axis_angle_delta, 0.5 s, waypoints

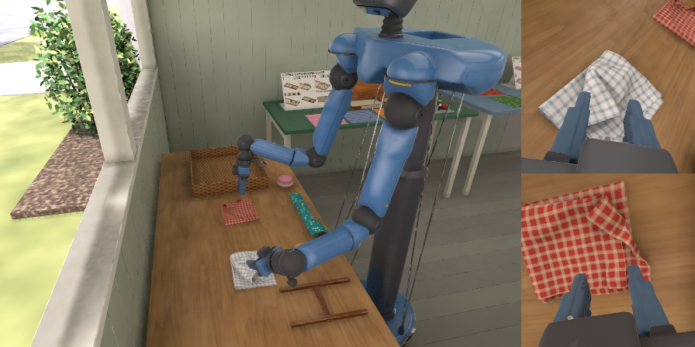R 506 -270 91, 14 9 -99, 1 -100 -9, 40. L 538 217 105, 33 -76 -56, -86 -48 16, 36. Base. Camera 700 1114 929, -18 -86 -48, -98 21 -2

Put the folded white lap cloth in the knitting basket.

right position: 0.0 0.0 0.0
left position: -0.1 0.7 0.7; rotation: 0.93 -0.11 -0.35 3.6
base: 0.0 0.0 0.0
